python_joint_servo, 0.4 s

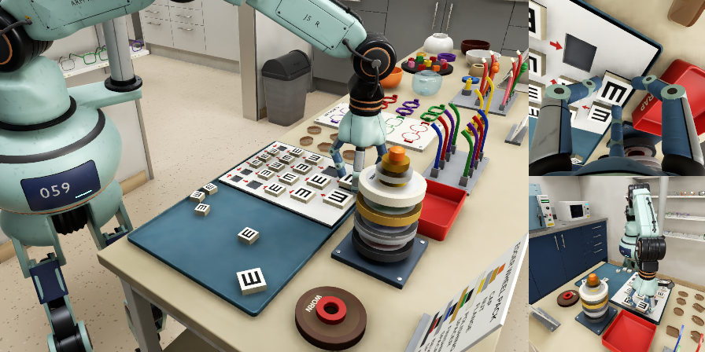R joints -48 61 55 -7 59 39, 419 501 34, -1 -1 -100, 98 22 -1, 48, tips 0 -32 146, 28 16 146, -28 16 146. Torso joints 275. Base. Camera 905 -59 485, -70 48 -52, 57 82 -2
arm.servo_j([-0.844, 1.069, 0.963, -0.119, 1.030, 0.680])
arm.gripper.move(0.048)
arm.move_thumb(0.000, -0.032, 0.146)
arm.move_index(0.028, 0.016, 0.146)
arm.move_middle(-0.028, 0.016, 0.146)
torso.move(0.275)
base.move(0.000, 0.000, 0.000)

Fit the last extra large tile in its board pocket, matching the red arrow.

arm.servo_j([-0.843, 1.078, 0.961, -0.120, 1.022, 0.681])
arm.gripper.move(0.034)
arm.move_index(0.028, 0.016, 0.145)
arm.move_middle(-0.027, 0.015, 0.146)
